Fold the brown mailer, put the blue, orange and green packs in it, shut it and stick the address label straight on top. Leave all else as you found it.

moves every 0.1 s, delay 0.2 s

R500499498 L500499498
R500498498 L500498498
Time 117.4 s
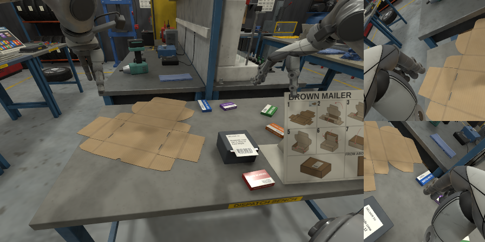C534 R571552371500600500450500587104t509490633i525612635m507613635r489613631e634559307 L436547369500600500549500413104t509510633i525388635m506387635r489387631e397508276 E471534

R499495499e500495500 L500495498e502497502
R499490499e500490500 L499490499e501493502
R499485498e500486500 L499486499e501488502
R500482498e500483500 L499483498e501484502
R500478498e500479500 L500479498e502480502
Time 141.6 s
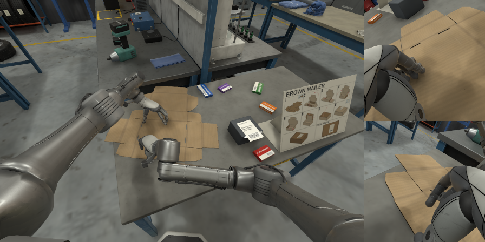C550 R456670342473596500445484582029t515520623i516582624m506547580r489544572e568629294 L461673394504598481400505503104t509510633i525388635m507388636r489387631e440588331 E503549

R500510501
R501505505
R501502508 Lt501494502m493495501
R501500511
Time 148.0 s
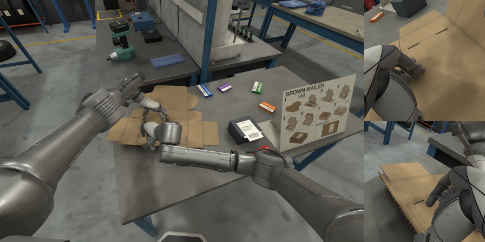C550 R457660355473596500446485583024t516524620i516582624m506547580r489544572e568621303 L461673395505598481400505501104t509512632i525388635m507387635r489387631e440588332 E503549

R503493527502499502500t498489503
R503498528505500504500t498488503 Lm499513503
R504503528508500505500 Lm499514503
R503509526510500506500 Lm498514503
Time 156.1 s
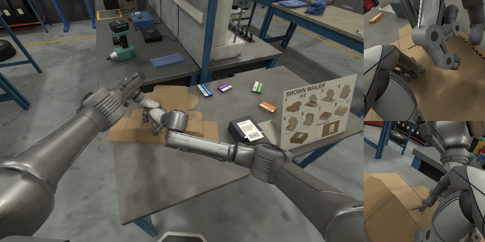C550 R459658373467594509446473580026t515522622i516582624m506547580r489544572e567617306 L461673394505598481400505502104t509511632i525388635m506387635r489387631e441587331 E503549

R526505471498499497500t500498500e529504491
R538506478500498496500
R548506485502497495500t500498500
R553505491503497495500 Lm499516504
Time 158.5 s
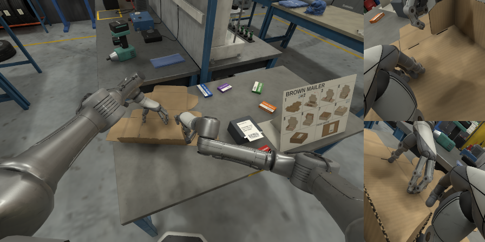C550 R496664374483596523445471578030t515519622i516582624m506548581r489544572e593618297 L461673394505598481400505501104t509512632i525388635m507387635r489387631e440588331 E503549

R486501485
R495501494t500501500 Lm498515503
hold
hold
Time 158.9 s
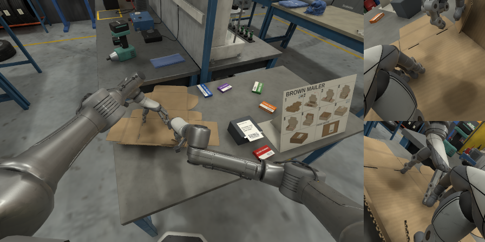C550 R487664367482595525446469578028t515521623i516582624m506547580r489544572e588624293 L461673394505598481400505501104t509512632i525388635m507387635r489387631e440588331 E503549

Rt500499500
Lm499514503
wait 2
Rt500499499
Rt500498499
hold
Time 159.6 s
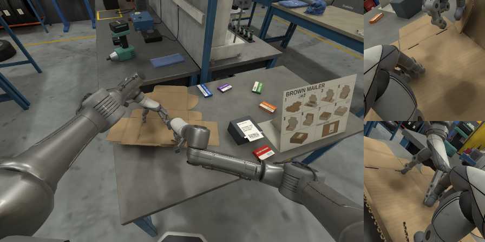C550 R487664367482595525446469578028t515521622i516582624m506547580r489544572e588624293 L461673394505598481400505502104t509512632i525388635m506387635r489387631e440588331 E503549

hold
hold
L500500499500500500500
Rt500499501
hold
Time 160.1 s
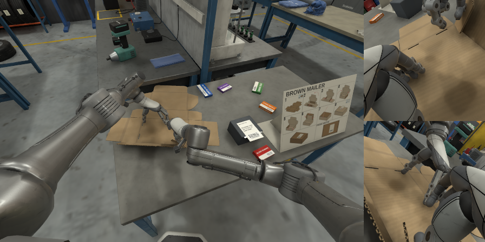C550 R487664367482595525446469578029t515520621i516582624m506547580r489544572e588624293 L461673394505598481400505502104t509512632i525388635m506387635r489387631e440588331 E503549

R501495499499500499500 L502503494499501502500m499505501e499508495
R504479500495502497500 L506507492500502501500m499503501e485532484
R508464502491502494500 L502506493503500502500m499501500e473552473
R517462506490500493500t500501500 L495507494505498503500m499498500e476548472
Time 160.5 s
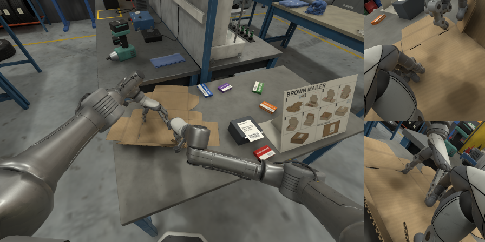C550 R487664366483595525446470578030t514519622i516582624m506547580r489544572e588624293 L462673394506598481400507502103t509511632i525388635m506396637r489387631e440588330 E503549

R527469512493496494500 L495508494506498503500m499497500e487530480
R539480519496492497500 L499509495505499503500m499498500e494517488
R546487526498490499500 L500510495504499502500m498498500e496513490
R544495532499490500500 L500512496503498502500m498497501
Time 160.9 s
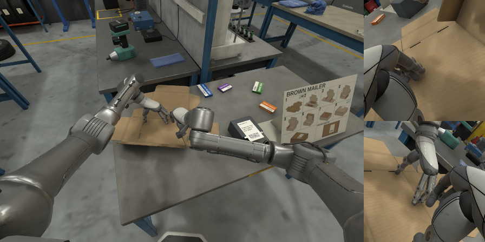C550 R496650369491599514442483580029t515519622i516582624m507547580r489544572e598607305 L462673394505599489400505502102t509508633i525388635m507392636r489387631e429607319 E503549

R538501537500491500500 L499513496503498502500
R529508543501493500500 L499513496m498496501
R523513548501495500500 Lm497495501
R521517550501495499500 Lm497494501
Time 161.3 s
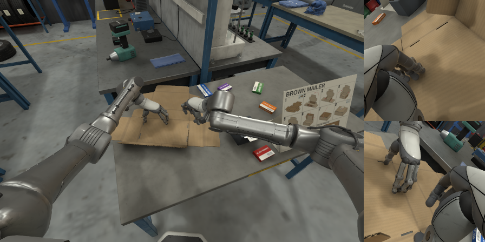C550 R510648381490599512433484572029t515520622i516582624m507547580r489544572e605597308 L461674395504600495400504502102t509508633i525388635m508392635r489387631e426611317 E503549

R520518550502496499500 Lm497493501
R520518551502496500500
R518516546502496500500 Lm496492501
R511508530 Lm496491501
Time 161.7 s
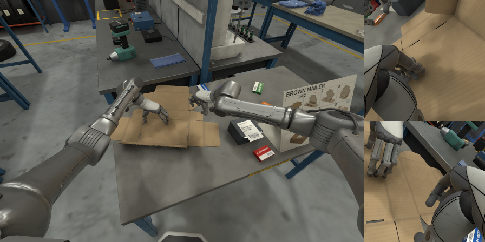C550 R519654401489599512427484567029t515520622i516582624m507547580r489544572e600588315 L461674395504600496400504502102t509508633i525388635m507391635r489387631e426611316 E503549

Lm496490501
Lm496490501
Lm496490501
R500501500
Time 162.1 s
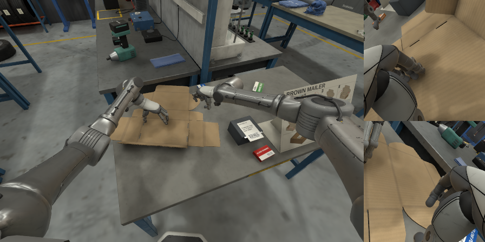C550 R524658413488598514425482564029t515520622i516582624m507547580r489544572e592583321 L461674394504600496400504502103t509507633i525388635m507389635r489387631e426611316 E503549

hold
R501510499 Lm497491500
R503524498500501500500
R504534497500502500500
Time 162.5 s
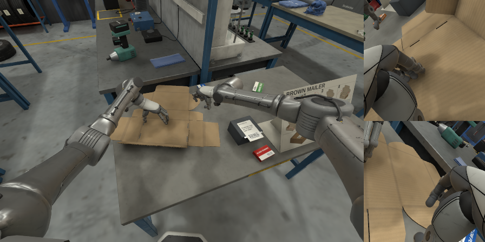C550 R524658413489598514425483564029t515520622i516582624m507547580r489544572e592583321 L461673395505600496400505502104t509507633i525388635m506387636r489387631e426611316 E503549

R504535497 Lm498494499
R503530498500501500500e486514499 Lm499495499
R501521499
R497512500 Lm499497500
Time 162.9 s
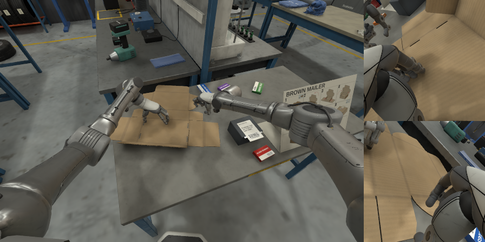C550 R525670412489598514426483565029t515520622i516582624m507547580r489544572e588590319 L461674395504600496400504501104t509507633i525388635m505384636r489387631e426612316 E503549

R493505500 Lm500498501
R491501500 Lm500500501
R489501500
R490501500 Lm501501501
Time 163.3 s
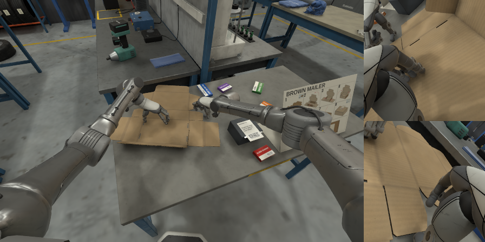C550 R525675412489598514426482565029t515520622i516582624m507547580r489544572e584592319 L461673395503600496400503501104t509508633i525388635m505383634r489387631e426612315 E503549

Lm501502502
Rt501506500 Lm501502502
Lm501502502
Rt501508500 Lm501503502
